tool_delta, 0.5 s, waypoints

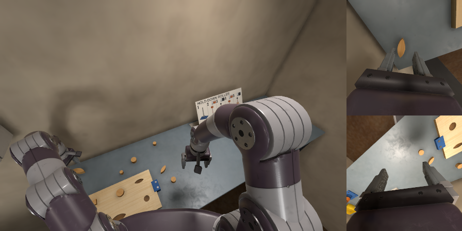R 100 611 310, 0 100 0, -100 0 -5, 94. L -569 768 376, 1 100 -1, -17 -1 -99, 48. Base. Camera 860, 0 69 72, 100 0 0

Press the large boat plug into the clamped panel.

R500500500 L487488527501499493500 B500500500
